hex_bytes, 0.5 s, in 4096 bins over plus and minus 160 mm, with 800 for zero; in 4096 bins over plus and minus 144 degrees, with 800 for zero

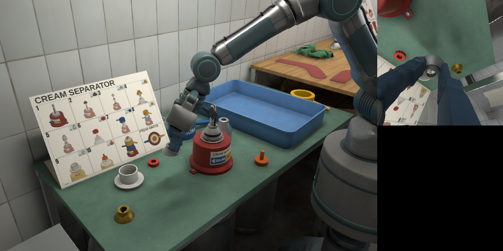R -40 482 765, -34 93 -15, -11 -20 -97, 28. Base. Camera 637, 0 47 88, 100 0 0

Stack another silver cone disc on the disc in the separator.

84B5CD4528AE79B9F6CB0800800800
